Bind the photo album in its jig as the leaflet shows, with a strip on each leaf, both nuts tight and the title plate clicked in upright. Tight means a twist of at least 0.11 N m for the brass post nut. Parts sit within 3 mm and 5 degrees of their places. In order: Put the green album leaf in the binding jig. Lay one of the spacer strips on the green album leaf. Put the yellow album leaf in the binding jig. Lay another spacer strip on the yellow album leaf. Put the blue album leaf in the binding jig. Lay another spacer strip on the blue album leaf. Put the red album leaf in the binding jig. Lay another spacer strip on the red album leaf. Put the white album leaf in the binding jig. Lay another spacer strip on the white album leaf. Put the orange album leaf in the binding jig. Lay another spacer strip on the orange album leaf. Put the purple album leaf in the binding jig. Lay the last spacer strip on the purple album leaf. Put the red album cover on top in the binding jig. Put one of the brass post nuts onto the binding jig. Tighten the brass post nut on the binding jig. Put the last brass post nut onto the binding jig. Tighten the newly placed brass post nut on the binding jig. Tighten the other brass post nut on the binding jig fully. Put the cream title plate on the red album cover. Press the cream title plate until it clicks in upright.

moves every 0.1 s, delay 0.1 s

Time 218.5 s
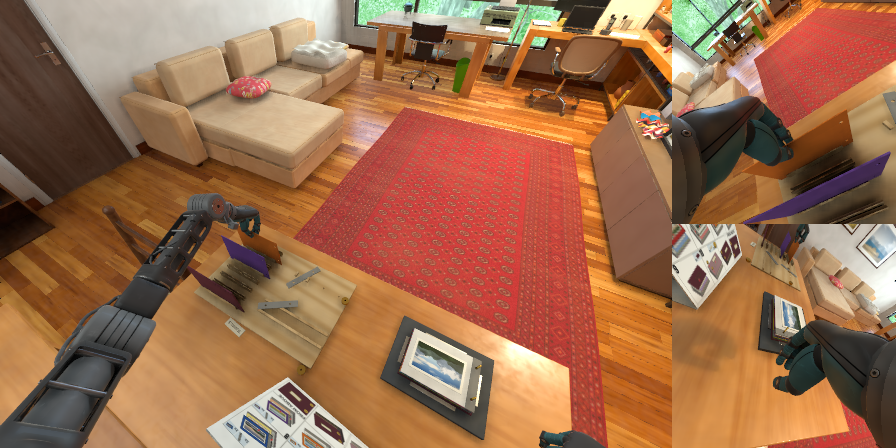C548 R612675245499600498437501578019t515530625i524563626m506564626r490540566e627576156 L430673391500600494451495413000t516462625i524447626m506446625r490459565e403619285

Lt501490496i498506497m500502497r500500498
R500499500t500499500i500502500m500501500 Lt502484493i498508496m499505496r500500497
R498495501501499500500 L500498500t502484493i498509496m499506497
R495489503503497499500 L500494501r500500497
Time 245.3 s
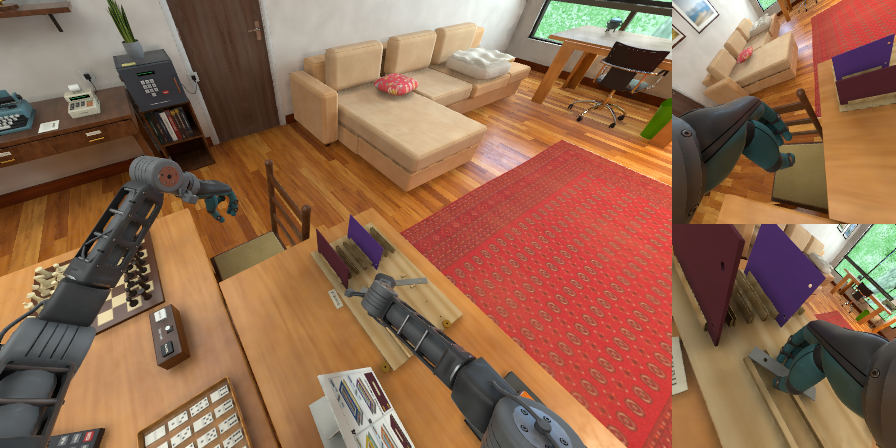C549 R530698342499600501540500591020t515530625i524567625m507564626r490540566e560612245 L417633373500600494450495414020t515471624i524436625m506436625r490460566e379610274

Rt500505498i500496499m499498498
R500501500t501509497i500494499m499496498r500500497
Rm500495498
Rt500508498r500500497
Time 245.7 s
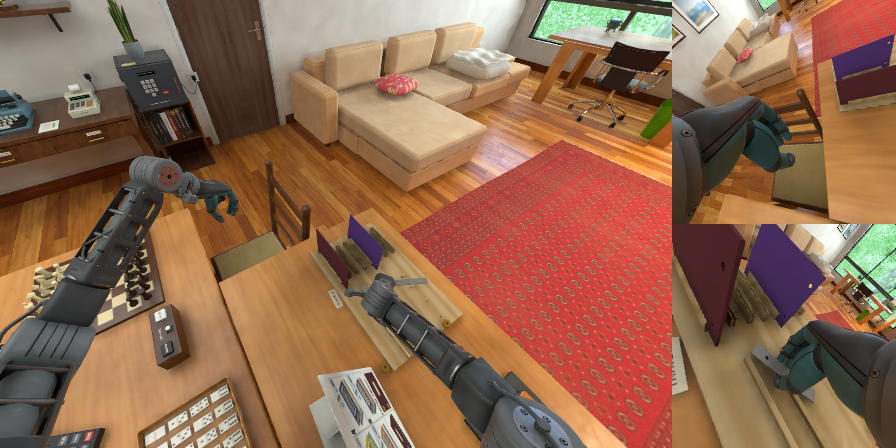C549 R530698342499600501540500591018t515532624i524566625m506564625r490540564e560612245 L417633373500600494450495414020t515471624i524436625m506436625r490460566e379610274

Rt500507498r500500497
hold
Rr500500497
hold
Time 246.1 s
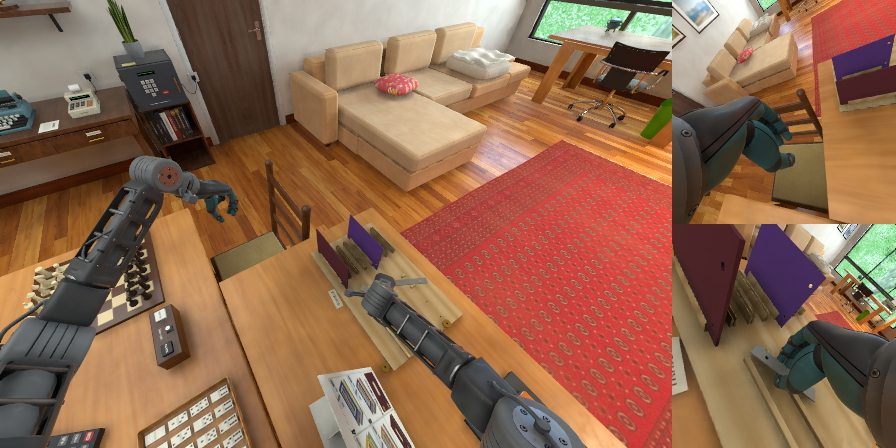C549 R530698342499600501540500591018t515532624i524566625m507564625r490540561e560612245 L417633373500600494450495414020t515471624i524436625m506436625r490460566e379610274

Rt499506498m499494498r500501497
R499499499t500505499m500498499
R499497499m500499500r500501498
R499493499t500503499r500501499
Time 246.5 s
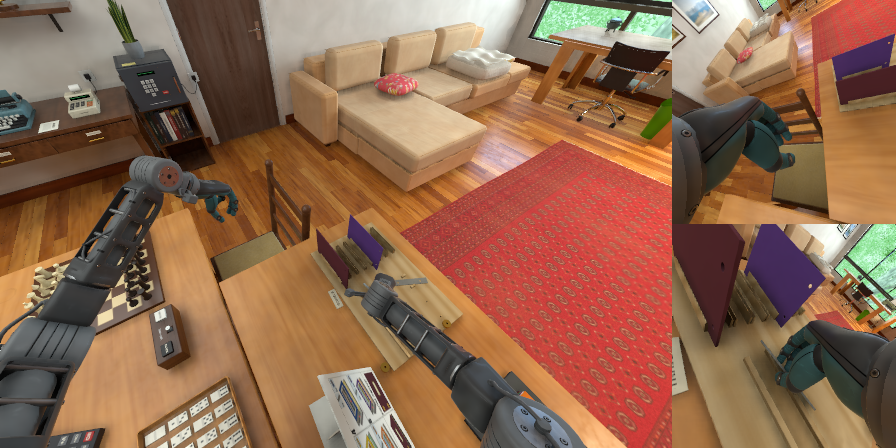C549 R530698342499600501540500591009t515538623i524566625m506559624r490541557e560612245 L417633373500600494450495414020t515471624i524436625m506436625r490460566e379610274

R501489499500501500500t500501500i499495499r500501499
R507485498500503500500t500501500r500502499
R514483496500506500500t500501500m500499500
R521484494499508500500t500498502i501498501m500498501r500498510
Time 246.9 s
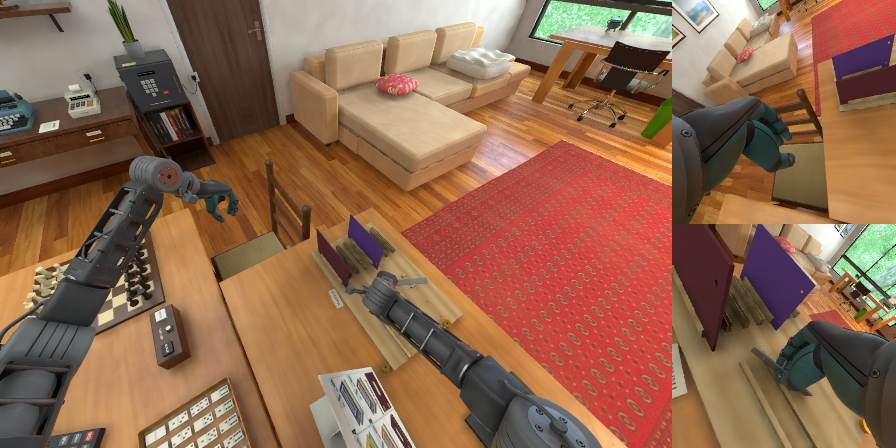C549 R532692341499600501543500590004t516541622i523561624m506559624r490543556e564610245 L417633373500600494450495414020t515471624i524436625m506436625r490460566e379610274

R515491495t499498502m500498501
R506498498500502500500t500499502i501497501m500497501
Rt500503501i500495500m500496501
R499500500t500504500i500494500m500495500
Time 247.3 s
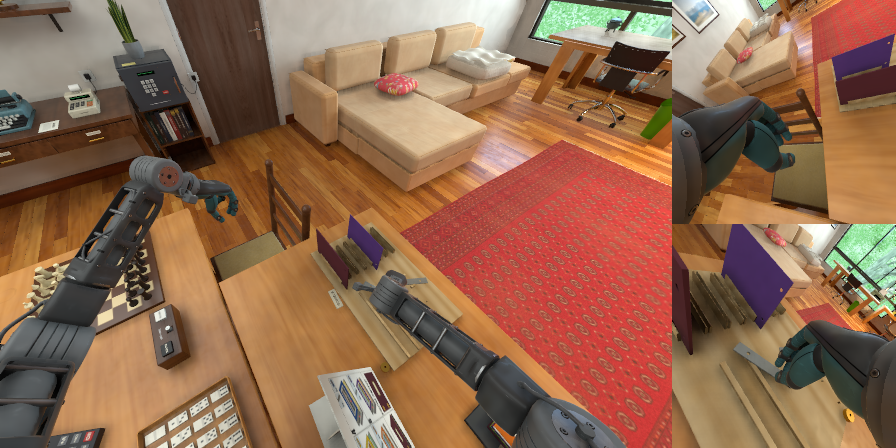C549 R536689340499600501549500587003t515539625i524558626m506556625r490540566e569609244 L417633373500600494450495414020t515471624i524436625m506436625r490460566e379610274

Rt500504500i500494500m500495500
Rt500502499i500498499m500499499
R500501501t500500499i500501500m500501500
R499502502499500501500t500494500i500506500m500506500
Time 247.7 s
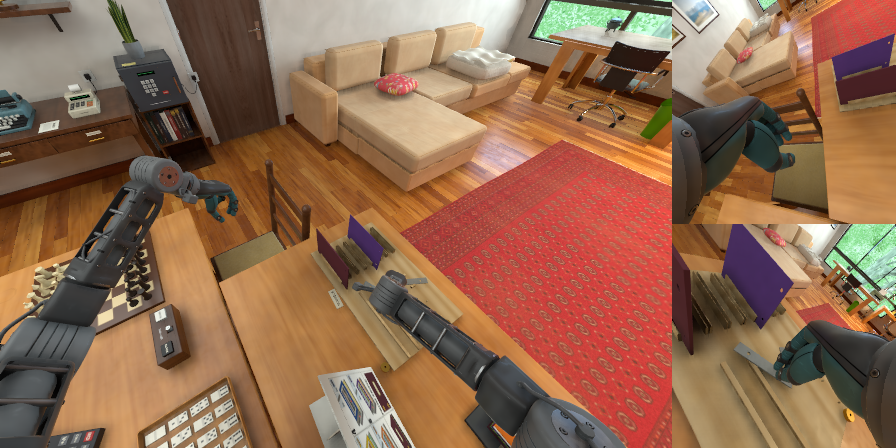C549 R536689340499600501549500587000t515542625i524553625m506553625r490540566e569609244 L417633373500600494450495414020t515471624i524436625m506436625r490460566e379610274

R498503506498500503500t500488500i500510500m500511500
R497505510496501505500t500487500i500510500m500511500
R496506512495501506500
R494506512496501506500
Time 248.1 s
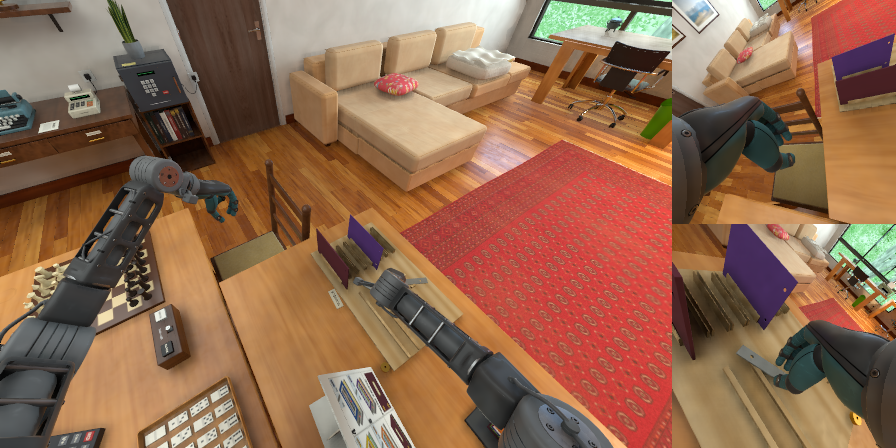C549 R535691342494600496549506587017t515531624i524563625m506564625r490540566e565609246 L417633373500600494450495414020t515471624i524436625m506436625r490460566e379610274

R496505510497501505500
R497504506498501504500
R499502504499500502500
hold
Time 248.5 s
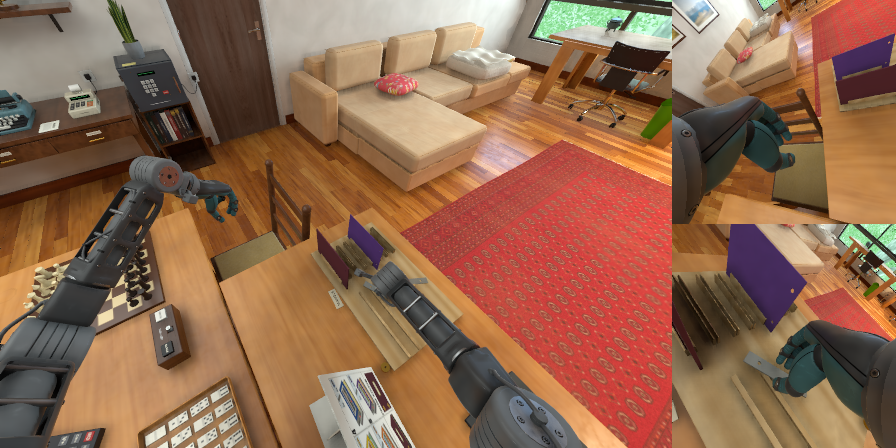C549 R533693346487599492549513586022t515528624i524565626m506565625r490540566e556609248 L417633373500600494450495414020t515471624i524436625m506436625r490460566e379610274

hold
hold
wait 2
R500501501
R500502501499501500500
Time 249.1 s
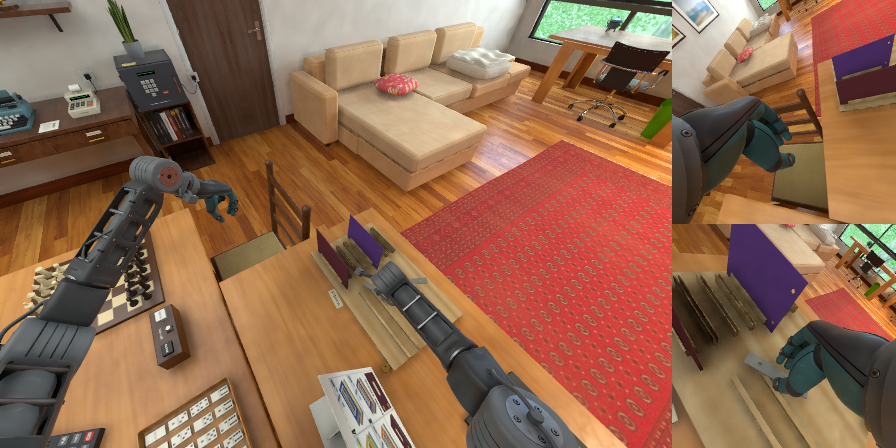C549 R533693346487599492549513586022t515528624i524565626m506565625r490540566e555609248 L417633373500600494450495414020t515471624i524436625m506436625r490460566e379610274

R499504501
R499505500
R500505500
R500505499
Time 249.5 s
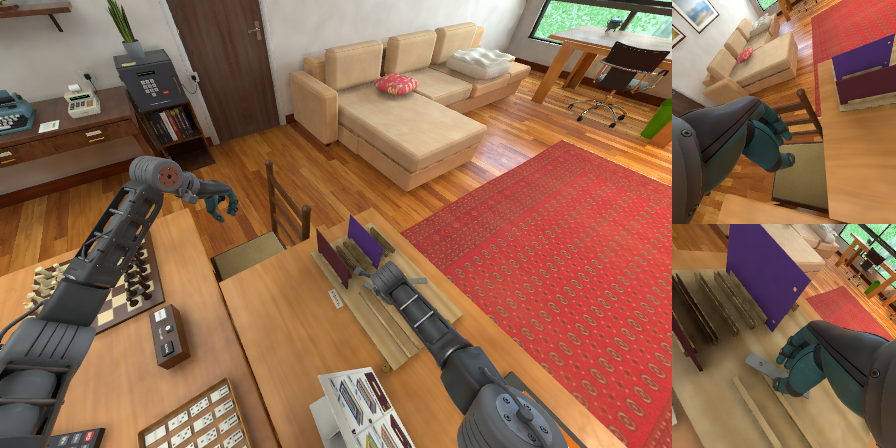C549 R533694347487599491550514585022t515528624i524565626m506565625r490540566e552609248 L417633373500600494450495414020t515471624i524436625m506436625r490460566e379610274

R499505500
R499505499
R499504500
R500502500
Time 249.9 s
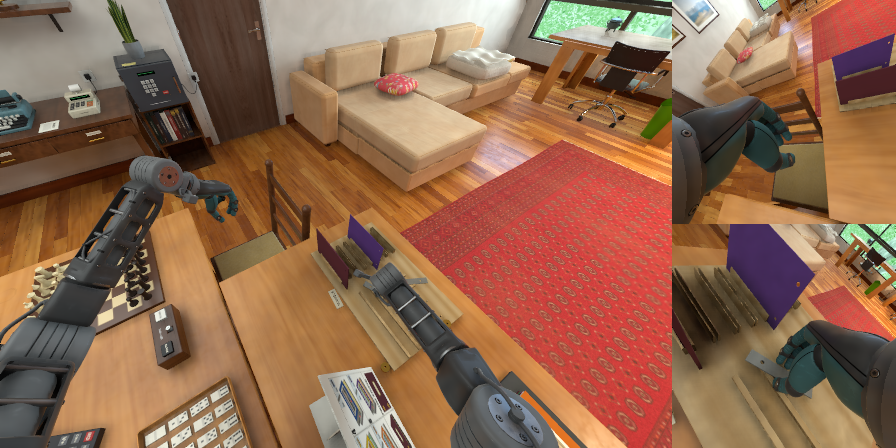C549 R533696346487599491550514586022t515528624i524565626m506565625r490540566e550609248 L417633373500600494450495414020t515471624i524436625m506436625r490460566e379610274

R500500500
hold
hold
hold
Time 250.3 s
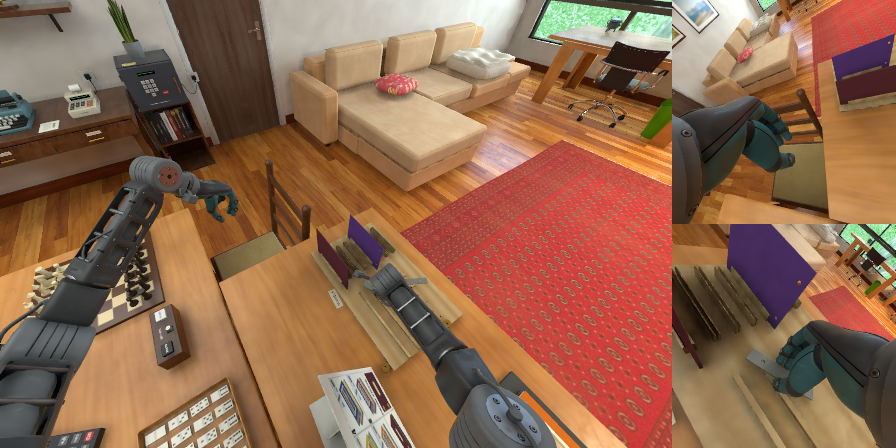C549 R533697346487599491550514586022t515528624i524565626m506565625r490540566e549609248 L417633373500600494450495414020t515471624i524436625m506436625r490460566e379610274

hold
Rt500501501
Ri500498500m500499500
Rt500505500i500494500m500495500
Rt500507500
Ri500494500m500495500
Rt500502500i500499500m500494500
Rt500502499m500497500
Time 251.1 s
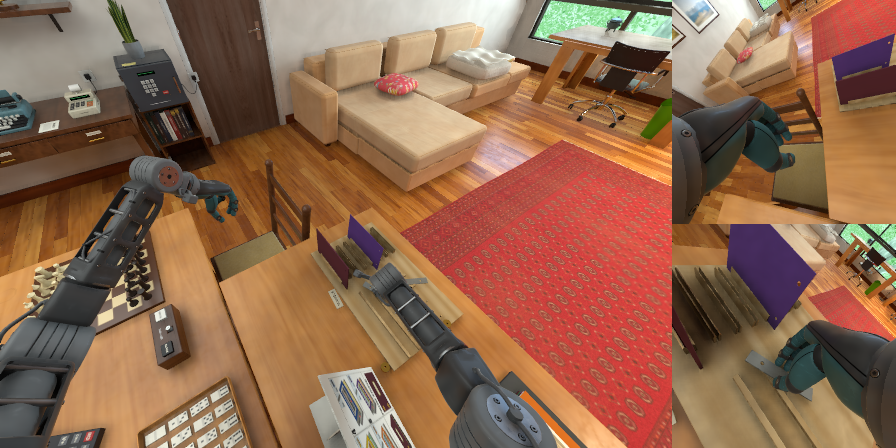C549 R533696346487599491550514586015t515530626i524560626m506561626r490540566e550609248 L417633373500600494450495414020t515471624i524436625m506436625r490460566e379610274

Rt501509498i499496499m500498499r500500499
Rt501513496i499494498m500498498r500500497
Rt501512497
Rm499497498r500500497
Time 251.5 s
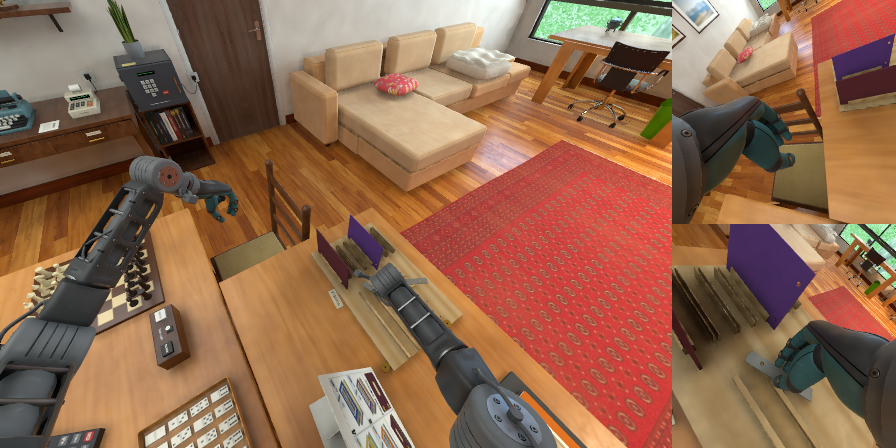C549 R533696347487599491550514586010t515533625i524558626m507559625r490540565e550609248 L417633373500600494450495414020t515471624i524436625m506436625r490460566e379610274

Rt501508498i499497499m499496498r500500497
hold
Rr500500497
Rr500500497
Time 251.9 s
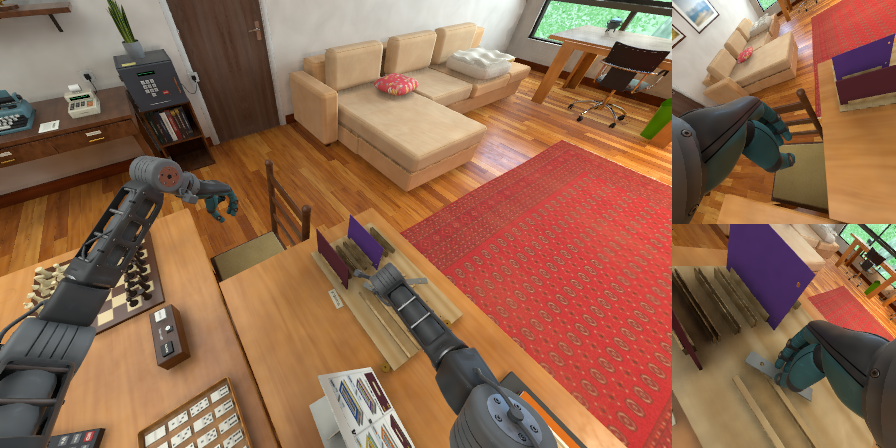C549 R533696347487599491550514586007t515536624i523556625m506559625r490540561e550609248 L417633373500600494450495414020t515471624i524436625m506436625r490460566e379610274

hold
R500501499r500501497
R500497499
R500493499
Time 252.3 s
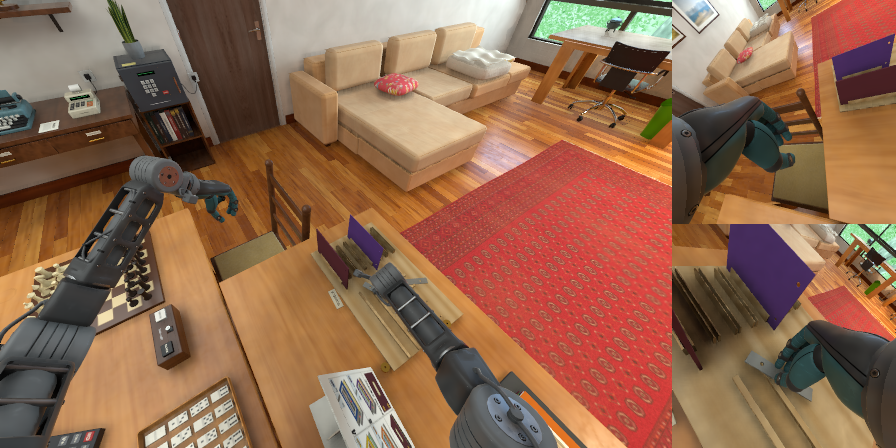C549 R533696347487599491550514586007t515536624i523556625m506559625r490541558e550609248 L417633373500600494450495414020t515471624i524436625m506436625r490460566e379610274

R504487498500501500500r500501499
R509483497500503499500
R519481494500507499500
R529482489500512499500
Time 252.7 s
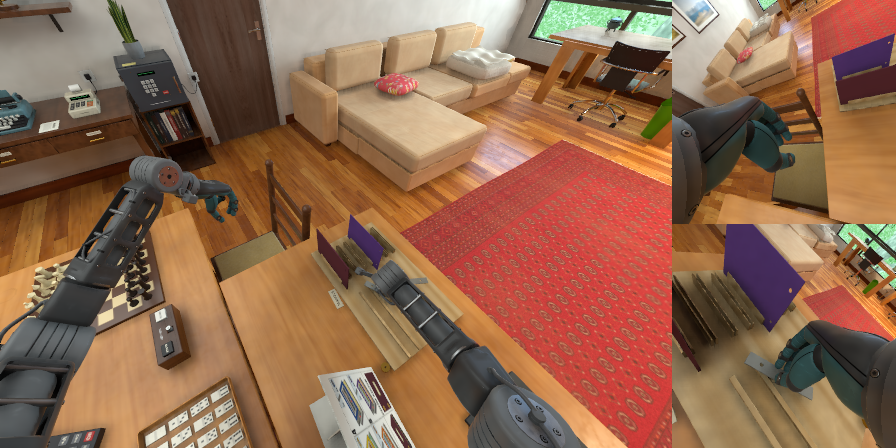C549 R535691346487599492552514585006t515536624i523556625m506559625r490542556e557608248 L417633373500600494450495414020t515471624i524436625m506436625r490460566e379610274

R539483484499515499500
R545485481499518499500
R547486478499519499500
R547487475499519499500
